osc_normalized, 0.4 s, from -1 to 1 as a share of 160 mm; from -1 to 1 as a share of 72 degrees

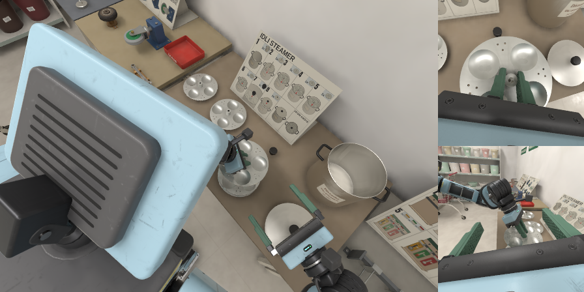R 353 -273 352, 39 92 -7, 89 -36 28, 110. L 484 -145 184, 43 -38 -82, -67 -75 0, 20. Base. Camera 207 -203 852, 36 22 -91, 55 -83 2

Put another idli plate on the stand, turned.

[0.000, 0.000, 0.000, 0.000, 0.000, 0.000, -1.00, 0.000, -0.004, -0.205, 0.000, 0.000, 0.000, 0.82, 0.000, 0.000, 0.000]
